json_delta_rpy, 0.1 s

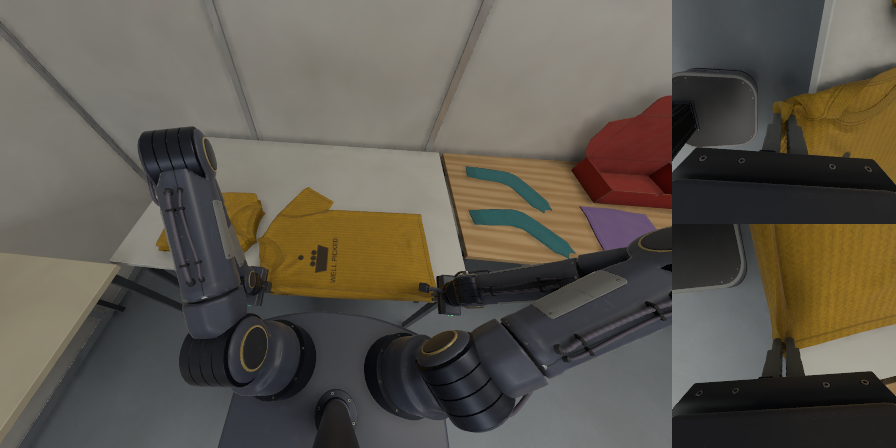R 292 -307 27, 21 -1 -98, 98 -1 21, 5. L 261 272 31, 21 0 -98, 98 0 21, 7. Base. Head 6 56. Camera 43 6 795, 55 6 -83, 10 -100 0

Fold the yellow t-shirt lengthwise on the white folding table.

{"right": {"position": {"x": -0.5, "y": 0.2, "z": 7.4}, "grip": 0.00}, "left": {"position": {"x": 0.5, "y": -0.1, "z": 6.6}, "grip": 0.05}}
